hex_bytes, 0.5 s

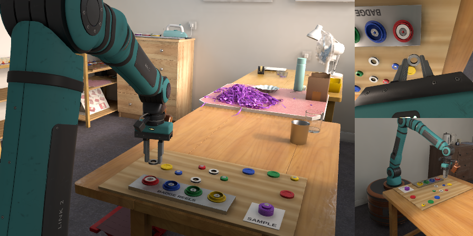R -64 441 1021, 0 100 0, -97 0 23, 31. Camera 508, 1 29 96, 100 -3 0

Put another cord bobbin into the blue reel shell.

AF8524806800800800C29
